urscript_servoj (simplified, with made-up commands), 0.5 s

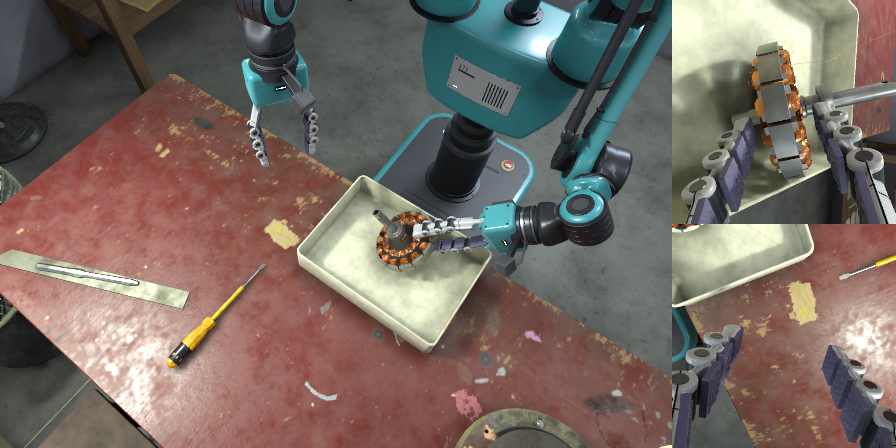R joints -1 33 109 7 83 -56, 667 -137 223, 11 12 -99, 84 -55 3, 66. L joints 16 46 156 53 83 5, 590 125 80, 34 -73 -59, 25 -54 81, 47. Torso joints 120. Camera 999 206 830, -39 -28 -88, -59 80 0
right: servoj([-0.0152, 0.5832, 1.8977, 0.1226, 1.4502, -0.9853])
right: rq_move(109)
left: servoj([0.2762, 0.8079, 2.7201, 0.9322, 1.4422, 0.0920])
left: rq_move(151)
set_torso([0.120])

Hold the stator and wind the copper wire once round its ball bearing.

right: servoj([-0.0219, 0.6578, 1.8636, 0.1980, 1.4179, -1.2316])
